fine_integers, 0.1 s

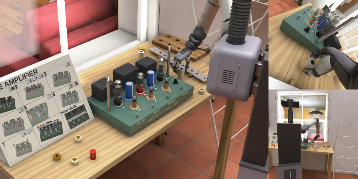R 338 -368 57, 0 0 -100, 64 77 0, 38, tips 13 13 104, 20 65 105, 5 64 105, -8 34 55. Base. Camera -132 1366 1080, 32 -78 -54, -92 -39 2
33757,-36784,5650,-10705,-29528,-74,3850,1272,1344,10417,1982,6463,10541,547,6444,10503,-831,3382,5525,0,0,0

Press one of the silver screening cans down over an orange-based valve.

33743,-36782,5059,-10711,-29553,-57,3037,1270,1745,10417,1982,5965,10541,544,5944,10504,-829,3381,5535,3,1,0
